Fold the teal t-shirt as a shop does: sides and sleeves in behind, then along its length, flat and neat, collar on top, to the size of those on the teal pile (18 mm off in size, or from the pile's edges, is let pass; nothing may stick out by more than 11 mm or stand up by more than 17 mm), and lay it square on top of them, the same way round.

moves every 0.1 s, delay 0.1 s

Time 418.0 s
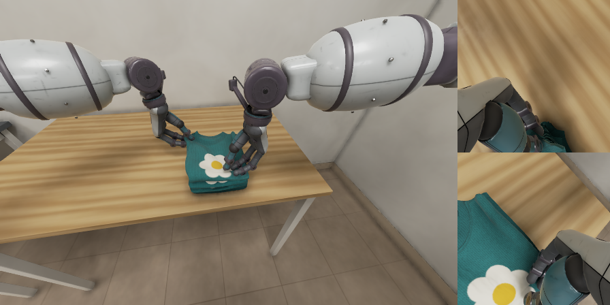C542 R507587331439575475569566530014t521541653i530575654m506575655e630508313 L466589370570570509570429508000t519455654i531436655m508436656e370520284 E490542

hold
Rm499507503
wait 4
Ri499500500
Ri499500500
hold
Ri501500500
Rm500507501
hold
hold
hold
Rm499507503
Ri500501501
hold
hold
hold
R500498499
R499493499
R499490499i499500500
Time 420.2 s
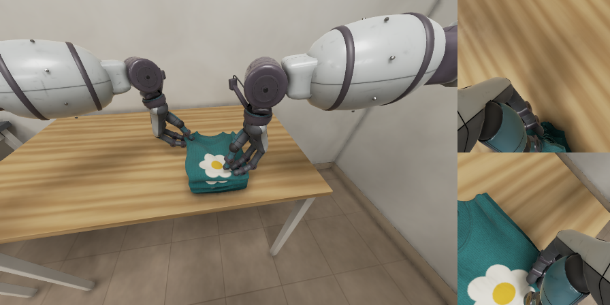C542 R507586331439575474569566530016t521541653i530576655m505579656e630507312 L466589370570570509570429508000t519455654i531436655m508436656e370520284 E490542

R499489500i500500499
R499488500m500499499
R497488500m500495498
R485492498m501494498e486491507
R471496495e473488515
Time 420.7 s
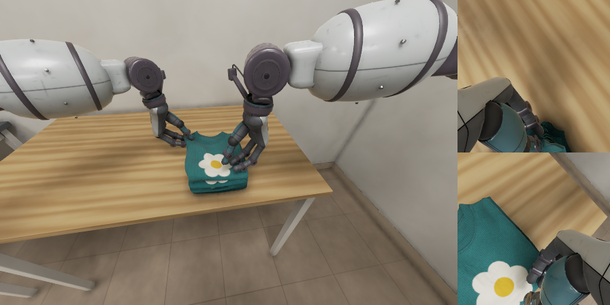C542 R506580331439575475569566529015t521541653i530575654m505578655e630505312 L465589370570571509570429508000t519455654i531436655m508436656e370520284 E490542

R463497494e466490519
R462497495e465491518
R464497495e464490516
R466498494
R473502495
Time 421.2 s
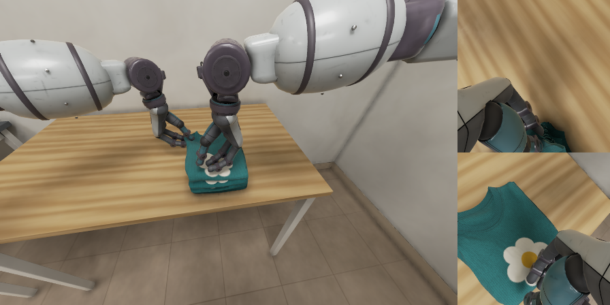C542 R485579327439575474569566529014t521541653i530576654m506575655e609499322 L466589370570571509570429508000t519455654i531436655m508436656e370520284 E490542

R482506497
R491508498
R497509499
R499509499
R499508499
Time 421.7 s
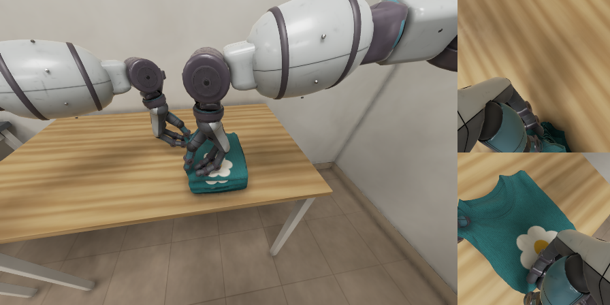C542 R479583326439575474569566529014t521541653i530575654m506575655e604501325 L466589370570571509570429508000t519455654i531436655m508436656e370520284 E490542

R498508499
R498508499
R498509499
R498508500
R498506499
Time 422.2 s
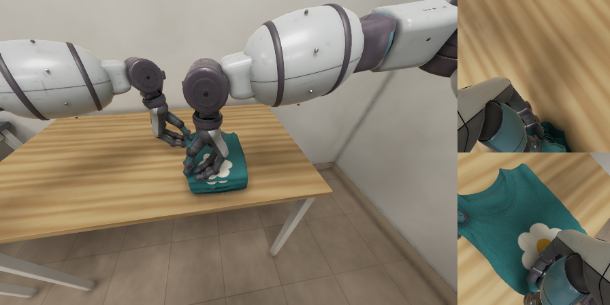C542 R478587326439575474569566529013t521541653i530575654m506575654e603503327 L466589370570571509570429508000t519455654i531436655m508436656e370520284 E490542

R497503499m499501500
R497502499e495498501
R497502499i499500501e497496500
Re498498500
Rm500501501
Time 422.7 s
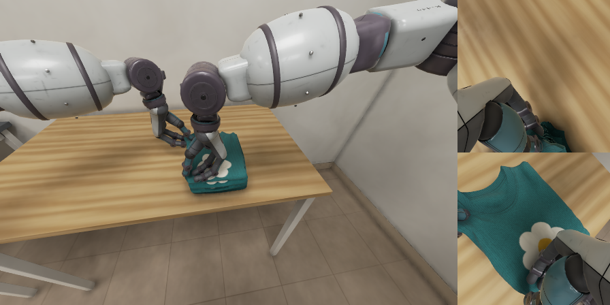C542 R478587326439575474569566529013t521541653i529574655m505575654e601502327 L466589370570571509570429508000t519455654i531436655m508436656e370520284 E490542

R499501499i500502501
hold
hold
Ri501502500
hold
Rm501502501
Ri500502500
hold
Rm500501500
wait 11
Rm499501500
hold
hold
Ri500502501
Rm500502501
L501500501
L502500502
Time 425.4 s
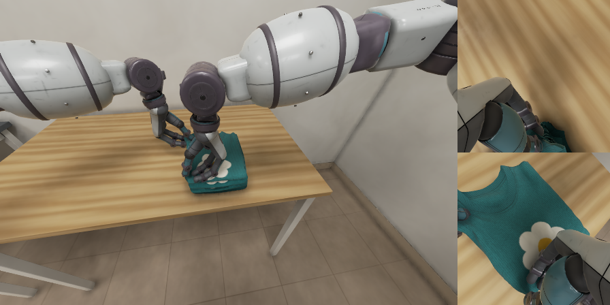C542 R477587325439575474569566529014t521541653i530575655m505575654e601502327 L466589370570571509570429508000t519455654i531436655m508436656e370520284 E490542

L502501502
L502501502
Rm501502500 L502501503
L502500503
Ri499502500 L502500502
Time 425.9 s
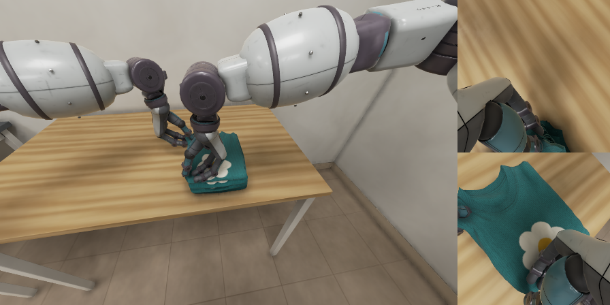C542 R477587325439575474569566529014t521541653i530575655m506575654e601502327 L467590371570571509570429508000t519455654i531436655m508436656e371520285 E490542

Rm500501501 L502501502
L502501502
Ri500502501
hold
hold
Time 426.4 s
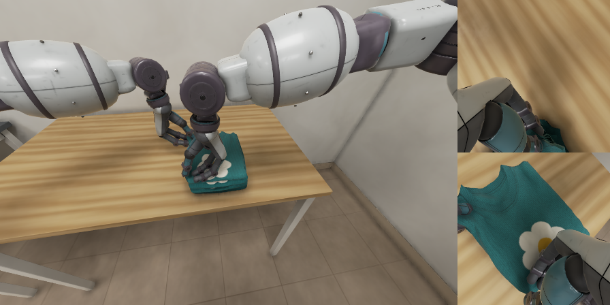C542 R477587325439575474569566529014t521541653i529575655m506575654e601502327 L468590371570571508570429508000t519455654i531436655m508436656e372520286 E490542

hold
Ri501502500
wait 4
Rm499501501
hold
Li497522490
L500500501t505472489i498513494m498508495
Ri499502501m500501500 Lt503493496i498494499m498492498
Lt502510499i499482500m498486500
Lt502516500i499483500m499482500
Ri500501501m501502500 L500500500t501518501i500484500m500487500
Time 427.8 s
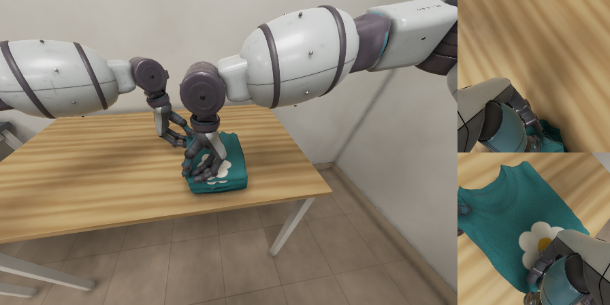C542 R477587325439575474569566529014t521541653i529575655m505575655e601502327 L468589372570570509570429508011t521458652i530425654m506427654e372520286 E490542

Lt500508500m500485500
Lt500501500i500492500m500487500
Li500493501m500489501
Lm500492502
Ri501502500 L501502500t500499500m500495503
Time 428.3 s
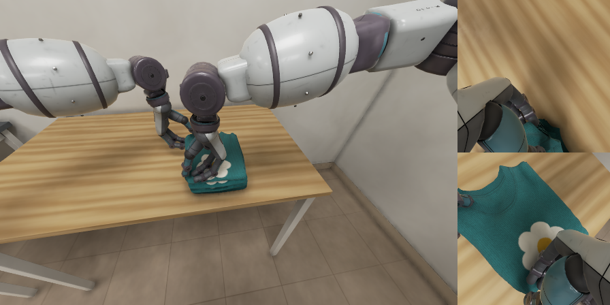C542 R477588325439575474569566529014t521541653i529575655m506576654e601502327 L468589372570570509570429508035t521469653i530415654m506413652e372520286 E490542

L502501500i500498501
L502501500i500500501m499497503
Ri500503500m499501501 L500501500i500503500m499498502
L498500500i500504500m499499502
L496500499m500500501
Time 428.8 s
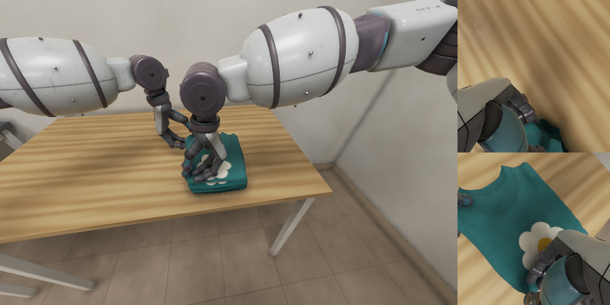C542 R477588325439575474569566529014t521541653i530575654m506575654e601502327 L468588372570571509570429508035t521468653i530413655m506412655e372520286 E490542

L495500499i500502500
L493499498m500502500e496496495
L491499498m500503499
L489498498m500503499
L489500497500500499500m500502499
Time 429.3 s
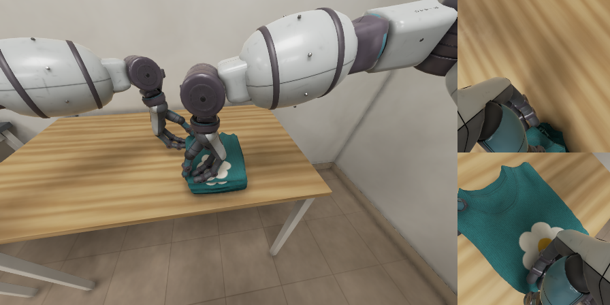C542 R477589326439575474569566529014t521541653i530575654m505575655e601502327 L464589371570571509570429508033t521468653i530415655m506414655e369520283 E490542

Rm501502501 L489498498
L489499498m500501500
L493499499
hold
hold
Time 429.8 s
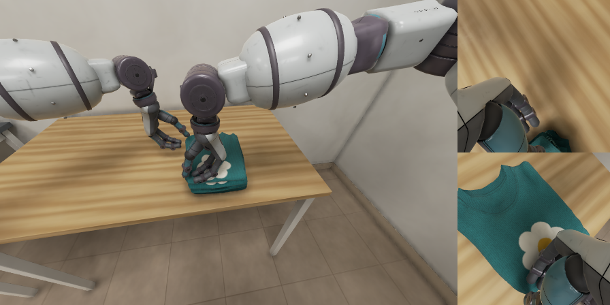C542 R477588325439575474569566529014t521541653i530575654m506575655e601502327 L459588370571570509569428508032t521468653i530415655m506416655e367521280 E490542

R500497501 L497501497500501497500
R500493501m500502500 L494501493500502495500
R499491500i499502501m499501500 L492500490500502494500
R499490500 L492500489500502494500
R500490500i500499500m500499499 L491501487500502493500
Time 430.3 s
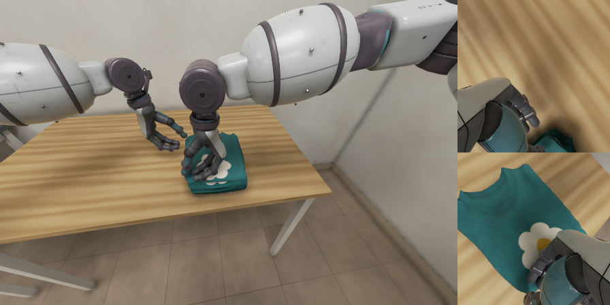C542 R477585325439575474569566529016t521541653i530577655m506577655e601501327 L457588367576565507564424506032t521468653i530415655m506416655e361524274 E490542

R502490501t500498500i501500499m500501499 L491501485500503492500
R511490506500501501500t500494500i501503499m500504499 L491501483500503491500
R520490513t500492500i500507500m500507500 L492502482500503491500
R528489518499501502500 L493502480500503491500e485509477
R532489521499501502500i500503500 L494503479499503490500e485510476
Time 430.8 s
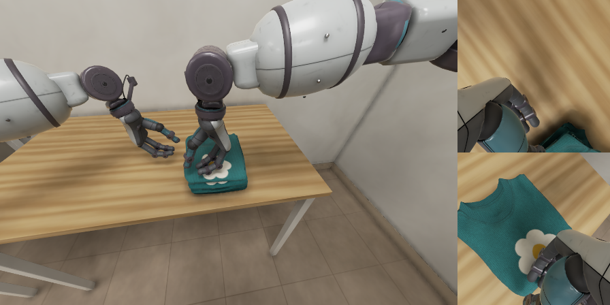C542 R483580329438574475568567528026t521535653i530582655m506581654e611501323 L453588358585553503552415503032t521468653i530415655m506416655e353529263 E490542

R534490524499501502500e534506483 L494503477499504490500e486511475
R534491525499501502500e531505483 L494503476500504490500
R534492526499501502500e531507483 L495503476500503490500
R533494527499502502500e528511485 L497505475500503490500
R532496528499502503500e524511486 L499505475500504490500
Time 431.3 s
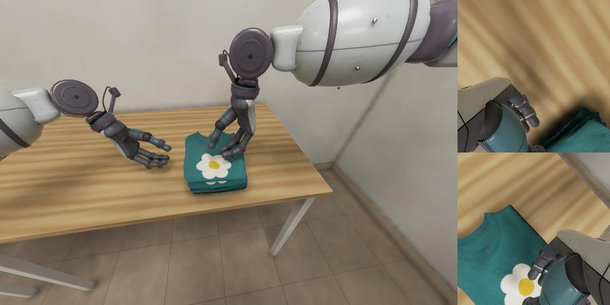C542 R501574343434571475566571526030t521533653i530583654m506583654e628505313 L450588344593536498536407501032t521468653i530415655m506416655e346535249 E490542

R531499528499502503500e521510487 L499506475500504491500
R528502528499502502500e518509489 L500505475500503491500
R525504528499502502500e512510493 L501505475500503492500
R521506527499502502500e510511495 L501505477500503492500
R518508526500501503500e508510496 L501505479500502493500
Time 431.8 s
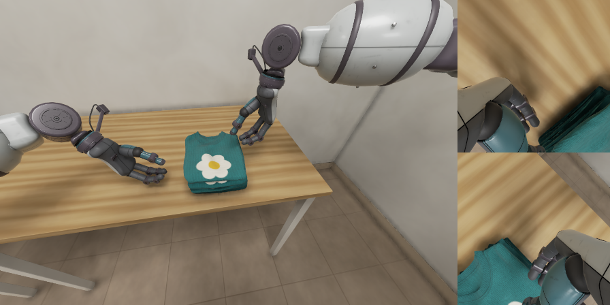C542 R516574358430567476563574522030t521533653i530583654m506583654e637511308 L451590330597521492521402499032t521468653i530415655m506416655e341539236 E490542

R515511524500501503500e505509498 L501504481500502494500
R513512522499502502500e504508499 L502503484500502495500
R510513520499502502500 L501502491
R507513519500502502500 L500502497499501499500
R505513516
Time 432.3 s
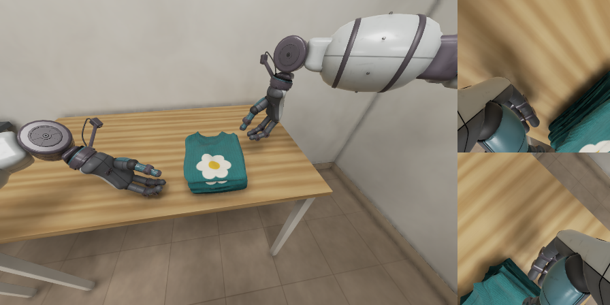C542 R523579369426563476560577519030t521533653i530583654m506583654e638515308 L451591323599513490513401498032t521468653i530415655m506416655e340541231 E490542

R503510513500501501500
R502507507
hold
hold
hold
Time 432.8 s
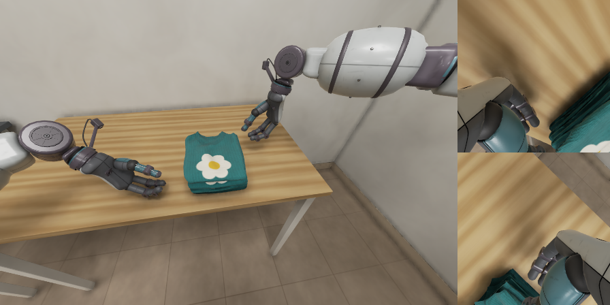C542 R525584375425562477559578518030t521533653i530583654m506583654e638518309 L451591322599512489512401499032t521468653i530415655m506416655e340541231 E490542

R495496498501500498500
R490493496501500496500
R487492495502500494500
R488492495502501494500e487486507
R488492495501500495500e488486506
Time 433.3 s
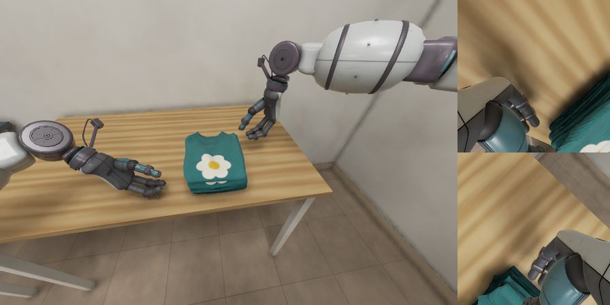C542 R521582373429567479564574520030t521533653i530583654m506583654e633513312 L451591322599512489512401499032t521468653i530415655m506416655e340541231 E490542

R488493495501500495500
R485496494502500494500
R482498494502500494500
R481499493502500494500
R481500493502500494500
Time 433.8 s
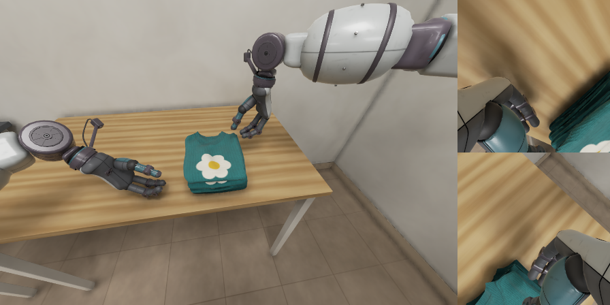C542 R513579370436575481571567522030t521533653i530583654m506583654e625508316 L451591322599512489512401499032t521468653i530415655m506416655e340541231 E490542

R481500493502500494500e478488510
R482501494501500494500e479488509
R486502495501500496500e484493507
R489505496501500497500e487496506
R492507497501500498500
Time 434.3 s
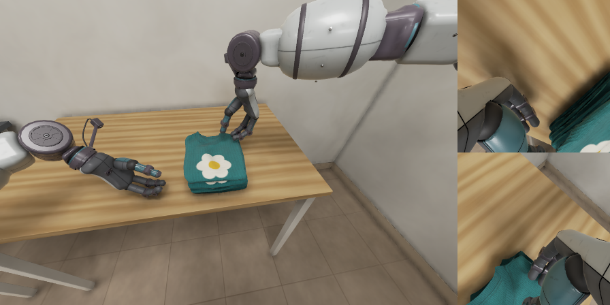C542 R505580367443581483577559523030t521533653i530583654m506583654e615503321 L451591322599512489512401499032t521468653i530415655m506416655e340541231 E490542

R493506498501500498500
R495506498
R498505499
R500506500
R501505500
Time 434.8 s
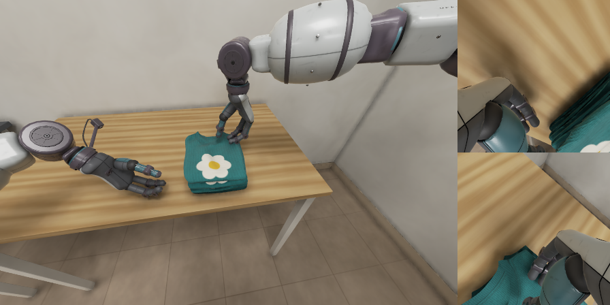C542 R502584366445582484579557524030t521533653i530583654m506583654e613504322 L451591322599512489512401499032t521468653i530415655m506416655e340541231 E490542

R500505500
R500505500
R500504500
hold
hold
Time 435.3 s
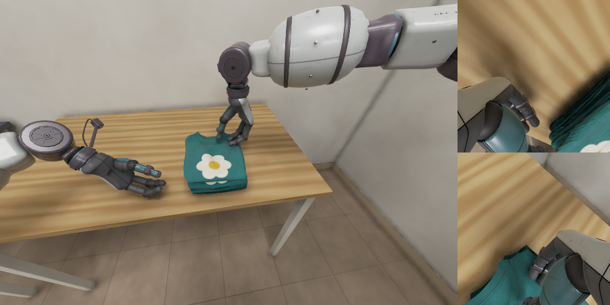C542 R502586366445582484579557524030t521533653i530583654m506583654e612505323 L451591322599512489512401499032t521468653i530415655m506416655e340541231 E490542

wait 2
R501500500m500501501
R502500501
R502500501
R502500500
R502500500
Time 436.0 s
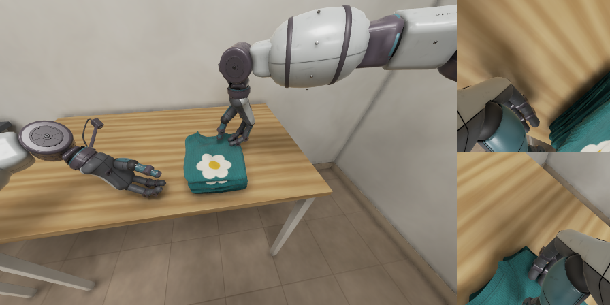C542 R503586366445582484579557524030t521533653i530583654m506584655e613505322 L451591322599512489512401499032t521468653i530415655m506416655e340541231 E490542

R502500501m500500499
R502500501
R502501500
hold
R501500500
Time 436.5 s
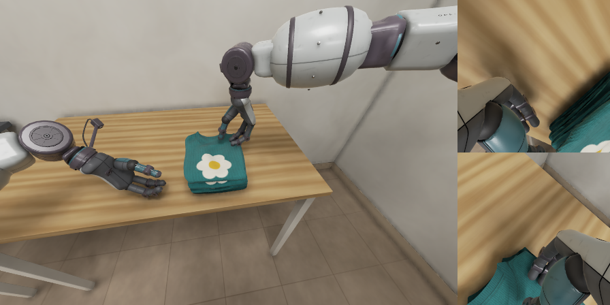C542 R504586366445582484579557524030t521533653i530583654m506583654e614505322 L451591322599512489512401499032t521468653i530415655m506416655e340541231 E490542

hold
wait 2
L501497502502502502500t500502500i500499500m500498500
L501494504505504504500
L502492506506505506500t500503500i500497500m500497500
L502492506506506507500t500501500i500499500m500499500
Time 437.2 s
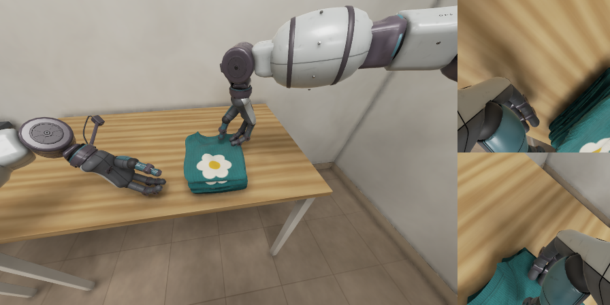C542 R504586366445582484579557524030t521533653i530583654m506583654e614505322 L452590324598517486516401494035t521470653i530415655m506414655e340540233 E490542

L503491507507507507500t500503500i500496500m500497500
L503491508507508507500t500501500i500499500m500499500
L503491508508508508500t500504500i500496500m500496500
L504490508509508509500t500501500i500499500m500499500
L505490508509509509500t500504500i500496500m500496500
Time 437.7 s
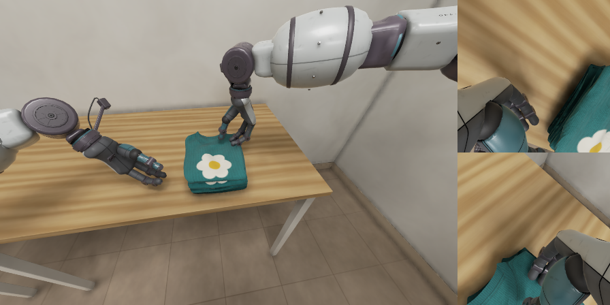C542 R504586366445582484579557524030t521533653i530583654m506583654e614505322 L453586327591533476528407477042t521473653i530410655m505410655e343537241 E490542

L505490509509509509500t500501500i500499500m500499500
L506492509509509510500t500504500i500496500m500496500
L507492509510509510500t501501500i500499500m500499500
L507492510510510510500t501504500i500497500m500496500e508488518
L507492510510510510500t500501501i500500499m500499500e508487517
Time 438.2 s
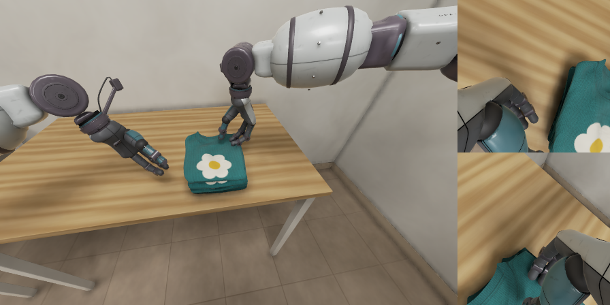C542 R504586366445582484579557524030t521533653i530583654m506583654e614505322 L455582332579553469537418456049t521476653i530407655m505407655e346531250 E490542

L508492509511511511500t500505500i500496499m500497499e508487516
L509493509511511511500t500501500i500499500m501500500e509489517
L509495509511510511500t500504500i500496500m500496500e510488517
L510496509511510511500t500501500i500499500m500499500
L510495510511510511500t500505500i500496500m500496500
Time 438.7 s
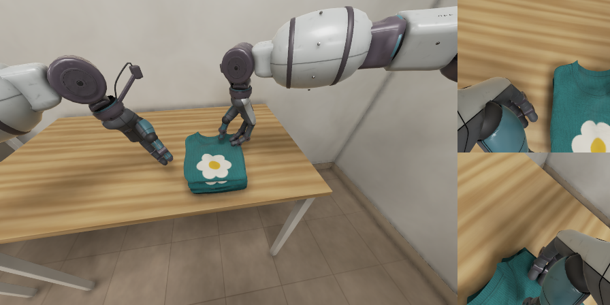C542 R504586366445582484579557524030t521533653i530583654m506583654e614505322 L459580337560574468541438433057t521481653i530403654m506403655e351525259 E490542

L510497509510510510500t500501500i500499500m500499500
L511498509510511510500t500504500i500496500m500496500
L511499509511511511500t500501500i500499500m500499500
L511500509511510511500t500504500i500496500m500496500
L511500508510509510500t500501500i500499500m500499500
